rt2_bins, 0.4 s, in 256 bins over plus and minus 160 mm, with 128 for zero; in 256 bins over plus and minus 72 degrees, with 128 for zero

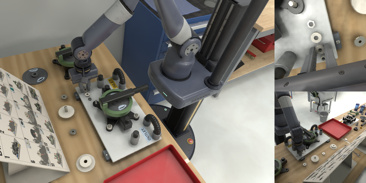R 509 -85 15, 0 1 -100, 100 0 0, 20. Base. Camera 709 546 740, -42 -53 -74, -86 50 13

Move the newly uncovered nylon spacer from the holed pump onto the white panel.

0 128 128 126 128 128 128 175 128 128 128
